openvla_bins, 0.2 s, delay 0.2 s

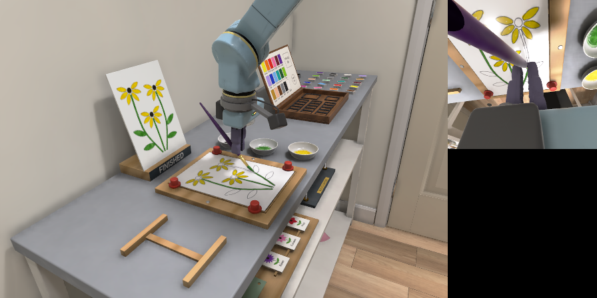R 28 -5 660, -1 88 48, 51 -41 76, 7. Camera 355, -5 -90 -44

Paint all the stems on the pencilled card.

121 126 133 128 128 128 0
